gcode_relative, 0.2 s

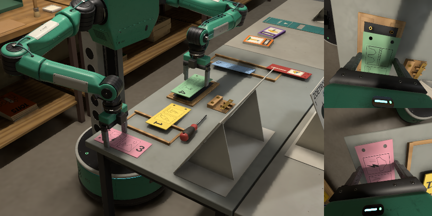R 519 -476 13, 1 1 -100, -17 99 1, 94. L 506 13 53, 2 1 -100, 99 13 2, 94. Base. Camera 1470 -1242 897, -58 62 -53, 73 68 0

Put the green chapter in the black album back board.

T1 G91 G1 X0.0 Y0.0 Z0.0 A0.0 B0.0 C0.0 S90.0
T2 G91 G1 X-1.7 Y-1.3 Z-4.3 A0.0 B0.0 C0.0 S90.0
